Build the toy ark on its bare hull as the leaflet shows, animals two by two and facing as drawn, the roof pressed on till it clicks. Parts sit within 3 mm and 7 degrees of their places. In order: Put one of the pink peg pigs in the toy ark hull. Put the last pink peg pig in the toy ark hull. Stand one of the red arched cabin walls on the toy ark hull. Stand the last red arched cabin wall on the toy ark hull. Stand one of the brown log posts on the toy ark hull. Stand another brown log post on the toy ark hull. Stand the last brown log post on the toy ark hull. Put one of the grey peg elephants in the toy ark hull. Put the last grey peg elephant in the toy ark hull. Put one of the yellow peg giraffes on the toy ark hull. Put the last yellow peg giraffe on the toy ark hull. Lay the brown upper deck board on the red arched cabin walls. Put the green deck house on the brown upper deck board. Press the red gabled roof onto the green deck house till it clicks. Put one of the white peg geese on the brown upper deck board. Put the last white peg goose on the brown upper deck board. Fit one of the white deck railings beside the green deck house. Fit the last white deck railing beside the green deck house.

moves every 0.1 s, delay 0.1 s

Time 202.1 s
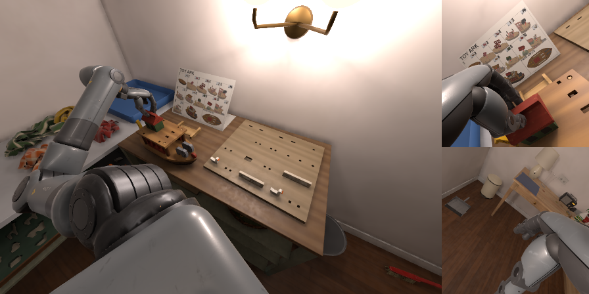C545 R645569201500600500586500449096t517487622i529606623m506607625r482607621e582526135 L425596396505600505447507415013t516469623i525439625m506439625r486457556e407582291 E552546

Lt501503500i500496499r500503506
Lt501501500r500503507
L500500500r500501505
Lt500499500r500500504
Lr500500503
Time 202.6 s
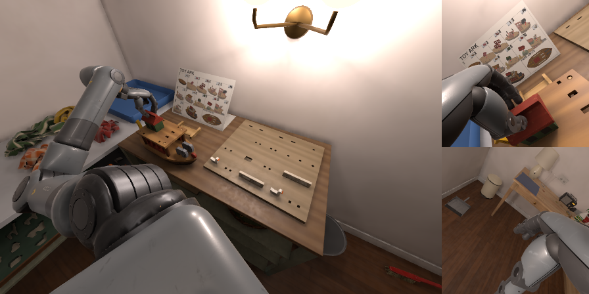C545 R645569201500600500586500449096t517487622i529606623m506607625r482607621e582526135 L425596397505600505447507415020t517472623i525435624m506435625r487460565e407582291 E552546

Lr500500502
hold
L500494500
L500482500
L509475496t500504500i500496500m500496500
L523475491
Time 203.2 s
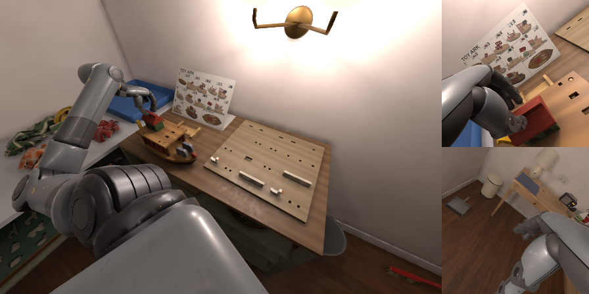C545 R645569201500600500586500449096t517487622i529606623m506607625r482607621e582526135 L425591396505600505448507415020t517471623i525435624m506435625r487460566e406580293 E552546

L536483486
L545494483499500500500
L547508481499500501500e499504491
L545521482499501501500e500506489
L542529483e502509490
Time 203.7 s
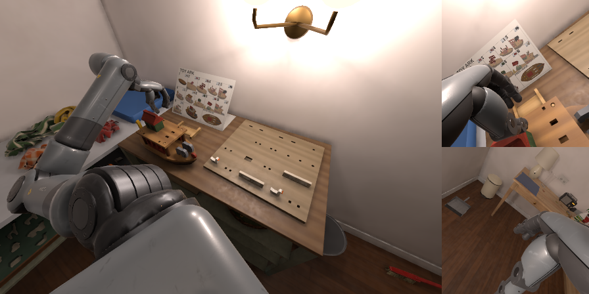C545 R645569201500600500586500449096t517487622i529606623m506607625r482607621e582525135 L447589388503600504447505415027t517475623i525431624m506431625r487460566e406582289 E552546

L541531484499501500500
L541531484499501501500
L542531483499501501500
L542532483
L541532484499501500500
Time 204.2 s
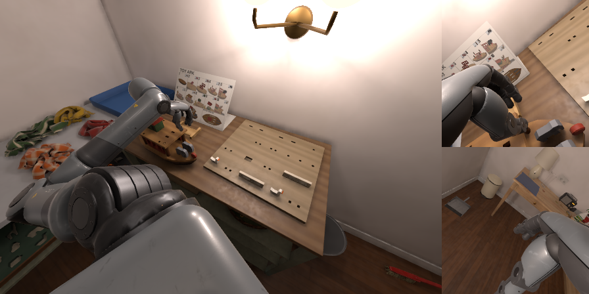C545 R645569201500600500586500449096t517487622i529606623m506607625r482607621e582526135 L470606378501600502446503416027t517475623i525431624m506431625r487460566e407587286 E552546

L540532484499501501500
L539533484499501501500
L536533485e507508508
L530533488499500500500
L522530491
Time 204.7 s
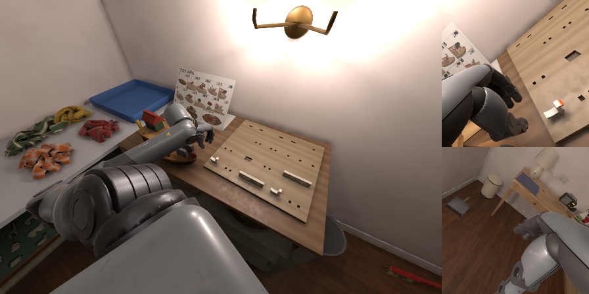C545 R645569201500600500586500449096t517487622i529606623m506607625r482607621e582526135 L491624370500600501445501416027t517475623i525431624m506431625r487460566e411591290 E552546

L512524495
L505516497
L501507499
hold
L500500500
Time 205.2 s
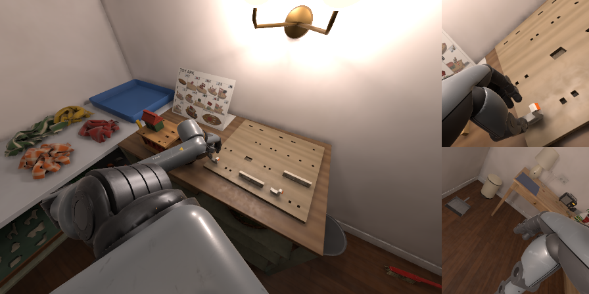C545 R645569201500600500586500449096t517487622i529606623m506607625r482607621e582526135 L496633368500600500446500416027t517475623i525431624m506431625r487460566e413594290 E552546

hold
L500504500
L501511500500501500500
L501517500
L500521500
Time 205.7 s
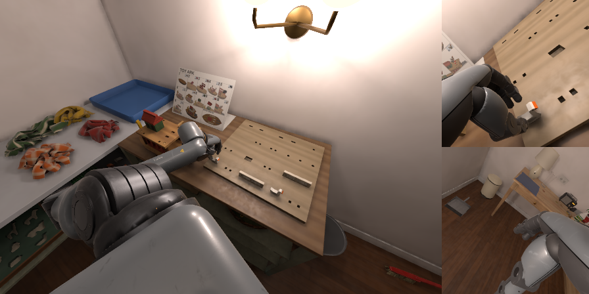C545 R645569201500600500586500449096t517487622i529606623m506607625r482607621e582526135 L496638368500600500445500417027t517475623i525431624m506431625r487460566e414595289 E552546

L500522499t500494500i500504500m500505500
L500517499
L500510500i500504500m500505500
L500505500t500496500i500504500m500505500
Lt500496500i500504500m500505500
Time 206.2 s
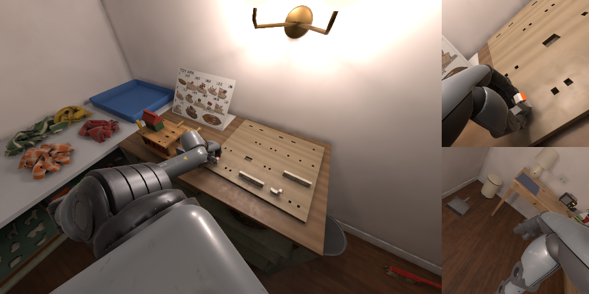C545 R645569201500600500586500449096t517487622i529606623m506607625r482607621e582525135 L496646368500600500445500416016t517469623i525436624m506437625r487460566e415598287 E552546

Lt500496500i500504500m500505500
Lt500498500i500504500m500505500
Lt500499500i500499500m500501500
Lt501486495i500506498m500506497r500500499
Lt503472488i499512495m500512493r500500497
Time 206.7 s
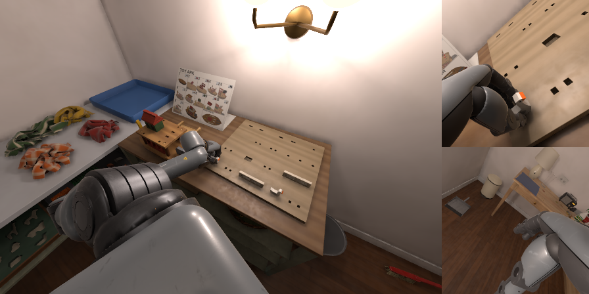C545 R645569201500600500586500449096t517487622i529606623m506607625r482607621e582526135 L496646368500600500445500416010t517467624i525439624m506441625r487460566e415598287 E552546

Lt505464482i499518493m500517490
L500494500t505467484r500500497
L500485500t505467484m500518491r500500497
L497476501r500500497
L492466502r500500497
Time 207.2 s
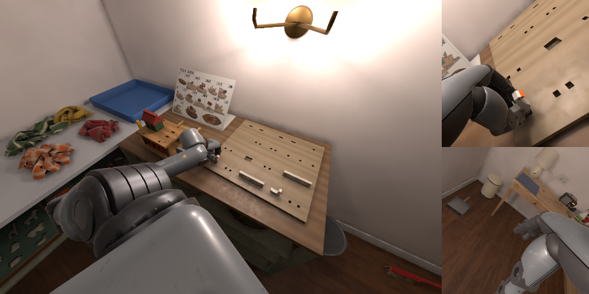C545 R645569201500600500586500449096t517487622i529606623m506607625r482607621e582526135 L495640368500600500445500416007t517464623i525440624m506441625r487460561e414596288 E552546

L486459504
L479455505499500500500m500518490r500499497
L473454506
L470455507
L465461509500499501500r500499499
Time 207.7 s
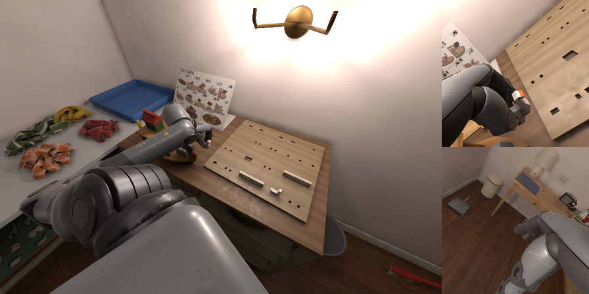C545 R645569201500600500586500449096t517487622i529606623m506607625r482607621e582525135 L485618370500600500445500417007t517464623i525440624m506441625r487459558e409589288 E552546

L458468510
L453474511499499500500
L451478511e500501492
L450481512e504508496
L450485512e502504498
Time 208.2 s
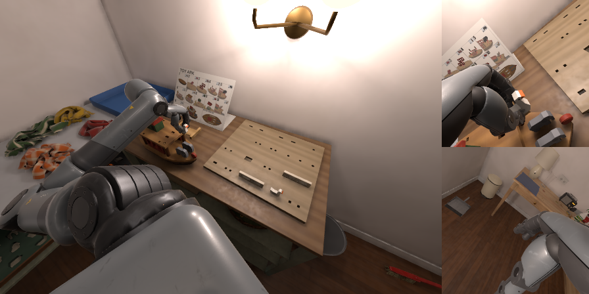C545 R645569201500600500586500449096t517487622i529606623m506607625r482607621e582526135 L458601376500600499446500416007t517464623i525440624m506441625r487458557e407587283 E552546

L455495510e499500497
L465509508
L478519505
L491522502
L498517500
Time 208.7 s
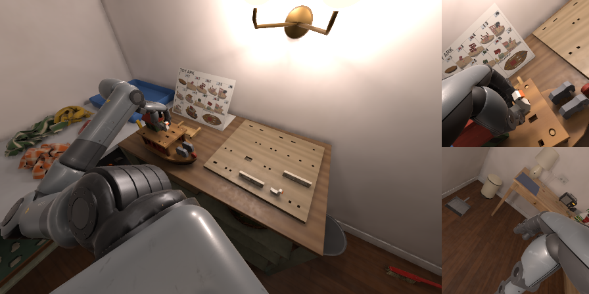C545 R645569201500600500586500449096t517487622i529606623m506607625r482607621e582526135 L442606380500600499446499416007t517464623i525440624m506441625r487458557e407588280 E552546

L500508500
hold
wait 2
L500500500
L500502499502501499500
L500504499503502499500
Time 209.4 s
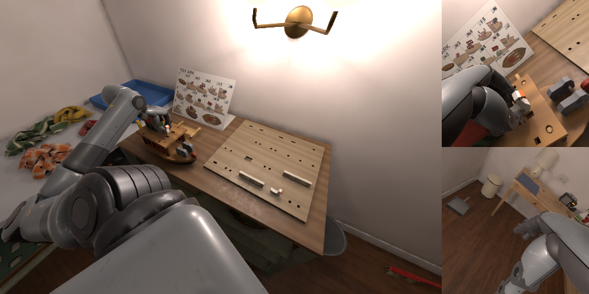C545 R645569201500600500586500449096t517487622i529606623m506607625r482607621e582526135 L442608380500600499445500416007t517464623i525440624m506441625r487458557e408589278 E552546

L499504499503503498500
L499504499503503498500
L499504499503503498500
L500504500502502499500
L499504500
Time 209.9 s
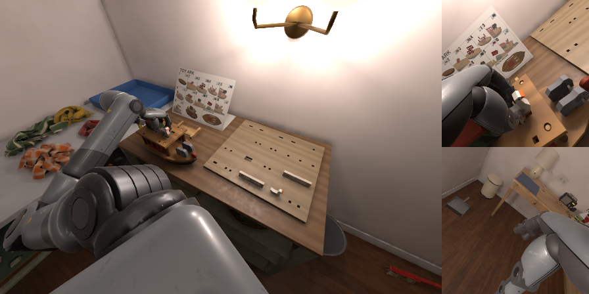C545 R645569201500600500586500449096t517487622i529606623m506607625r482607621e582526135 L442610380504600505441506419007t517464623i525440624m506441625r487458557e409592275 E552546

L500504500
L500504500
L500504500
L500504500
L500504500
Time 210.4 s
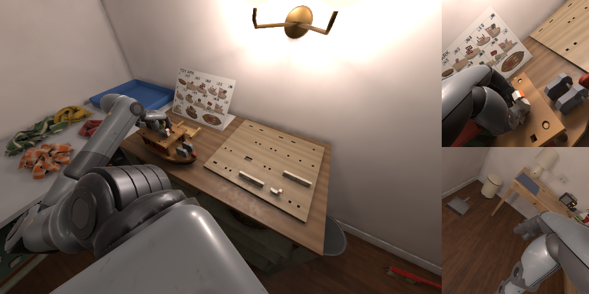C545 R645569201500600500586500449096t517487622i529606623m506607625r482607621e582526135 L442613380504600505441507419007t517465623i525440624m506441625r487458557e410592275 E552546

L500504500
hold
hold
hold
L500501500t502483494i499509497m500510496
L500502500t500499500i500501500m500501500
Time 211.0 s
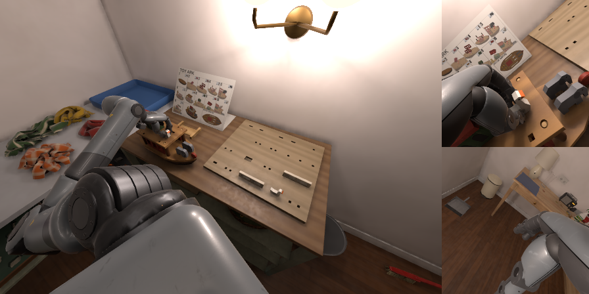C545 R645569201500600500586500449096t517487622i529606623m506607625r482607621e582526135 L442614380504600505441507419008t517465623i525440624m506441625r487458557e410593275 E552546

Lt500501500i500499500m500499500
Lt500502500i500498500m500499500
Lt500502500i500498500m500499499
Lt500503500i500498500m500498499
Lt500504500i500498500m500497499
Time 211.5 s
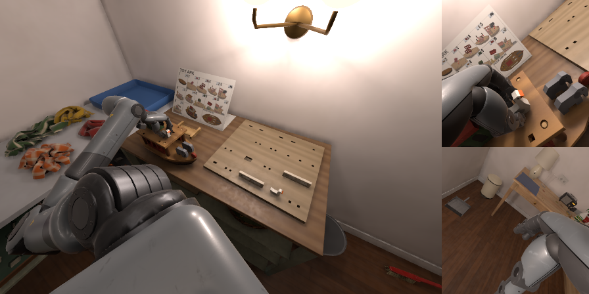C545 R645569201500600500586500449096t517487622i529606623m506607625r482607621e582526135 L442614380504600506441507419012t516466623i525436625m506438625r487458557e410593275 E552546

Lt500505500
Lt500505501i500501500m500499500
L500499499t500505501
L500489499t500505501
L500477500t500507501i500497500m500496500r500501502
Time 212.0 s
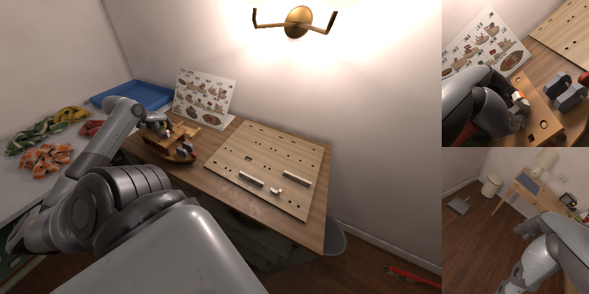C545 R645569201500600500586500449096t517487622i529606623m506607625r482607621e582526135 L442612380504600505441507419019t516471623i525436625m506436624r487458557e409592275 E552546

L503464501t500504500i500495500r500501505
L509459501m500496500r500502506
L527470503r500501506
L544487506r500500505
L552500506
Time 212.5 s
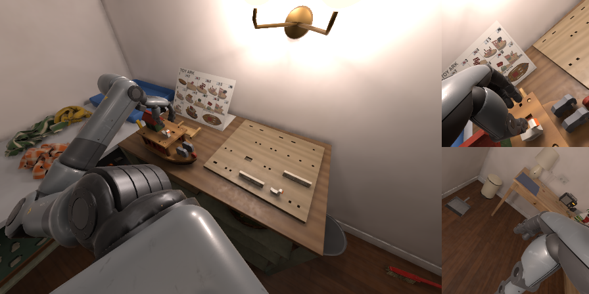C545 R645569201500600500586500449096t517487622i529606623m506607625r482607621e582526135 L453597381503600505441506419027t516475623i525432625m506431625r487460565e408588284 E552546

L554507505
L554511503499500500500e504497522
L553512501e505496524
L553513499500499500500
L553514496500499500500
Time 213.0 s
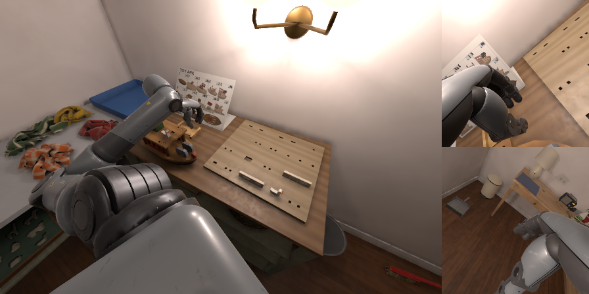C545 R645569201500600500586500449096t517487622i529606623m506607625r482607621e582525135 L479602382503600504442505419027t516475623i525432625m506431625r487459566e410586294 E552546

L552514493
L552514490500500500500
L551514486
L549514482499500500500
L547514478e516497525
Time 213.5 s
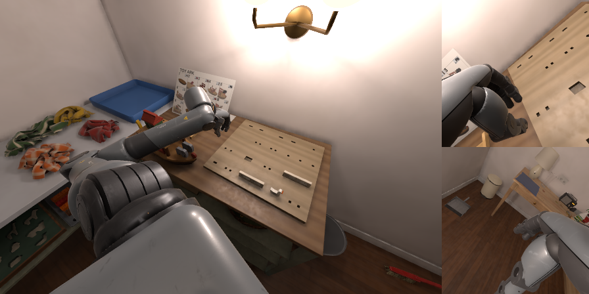C545 R645569201500600500586500449096t517487622i529606623m506607625r482607621e582525135 L510611376501600503443503418027t516475623i525432625m506431625r487459566e418586312 E552546

L546514474
L544514470500499500500
L541514468499499500500
L539514465
L538513462499500500500
